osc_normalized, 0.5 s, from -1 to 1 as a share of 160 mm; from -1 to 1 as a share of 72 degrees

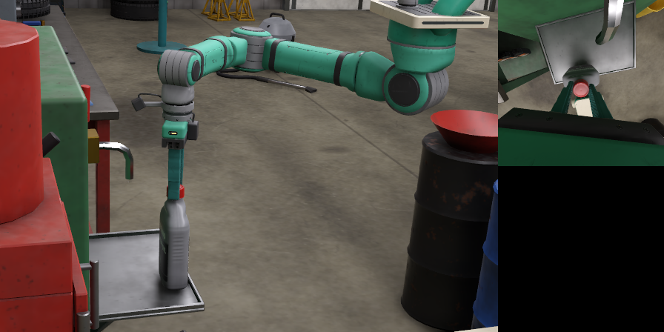R 608 -25 220, 0 0 -100, -35 -94 0, 38. Camera 1001 1638 900, -30 -89 -34, -95 30 6

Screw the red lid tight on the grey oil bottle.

[-0.007, -0.004, -0.045, -0.002, -0.001, -0.577, 1.00]
